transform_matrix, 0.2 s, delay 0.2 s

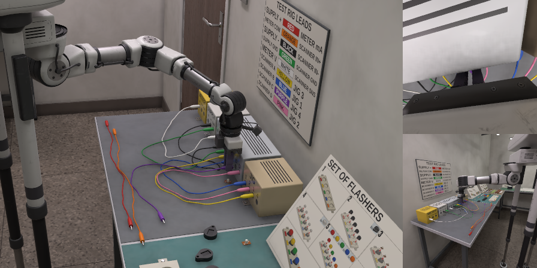R 697 -310 46, 1 -1 -100, -35 -94 1, 10. Base. Camera -253 -1430 946, 53 71 -47, 82 -58 5
matrix: 0.936 -0.353 0.006 0.697 -0.353 -0.936 -0.008 -0.310 0.008 0.005 -1.000 0.046; gripper: 0.010
base: 0.000 0.000 0.000

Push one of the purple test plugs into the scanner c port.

matrix: 0.936 -0.352 0.011 0.714 -0.351 -0.936 -0.010 -0.317 0.014 0.006 -1.000 0.046; gripper: 0.000
